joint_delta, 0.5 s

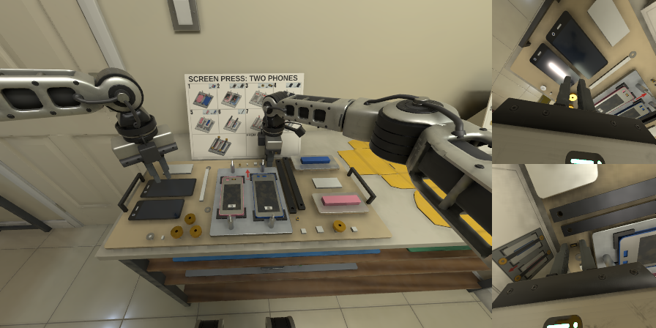R joints 90 12 -102 52 -83 80 -49, 578 -100 840, 0 0 -100, -100 2 0, 21. L joints 111 48 -110 108 -78 82 -91, 425 204 929, 1 0 -100, 53 -85 0, 14. Torso joints 349. Base. Camera 124 -3 1229, 75 -2 -66, -3 -100 0

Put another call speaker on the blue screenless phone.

R504501501502501504501489 L496490504492501500474500 B500500500
